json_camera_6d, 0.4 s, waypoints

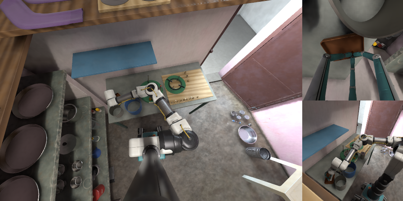R -424 -16 1107, -28 11 95, -96 2 -29, 4, tips 0 -8 198, 7 5 199, -7 4 198. Base. Camera 1077, 0 -36 -93
{"arm": {"position": [-0.424, -0.016, 1.107], "rotation": [0.055, 0.993, -0.099, -0.957, 0.024, -0.289], "gripper": 0.004, "thumb": [0.000, -0.008, 0.198], "index": [0.007, 0.005, 0.199], "middle": [-0.007, 0.004, 0.198]}, "base": [0.000, 0.000, 0.000]}

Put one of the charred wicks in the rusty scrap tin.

{"arm": {"position": [-0.422, -0.016, 1.107], "rotation": [0.055, 0.994, -0.099, -0.957, 0.025, -0.289], "gripper": 0.000, "thumb": [0.000, 0.000, 0.195], "index": [-0.006, -0.002, 0.194], "middle": [0.005, -0.003, 0.193]}, "base": [0.000, 0.001, 0.000]}
